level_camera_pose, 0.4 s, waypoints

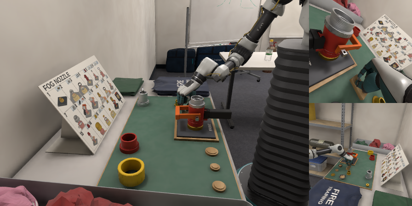R 138 444 895, -7 100 -3, -92 -8 -39, 0, tips 15 36 125, 16 58 125, 7 44 69, -10 41 61, -21 40 56. Base. Camera 490, -1 42 91, 100 2 0
R534611474493600497408492461000t500500500i500500500m500500500r500500500l500500500 B500500500

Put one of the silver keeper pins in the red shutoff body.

R534602473493600497407492464000t501505499i501496499r500500499
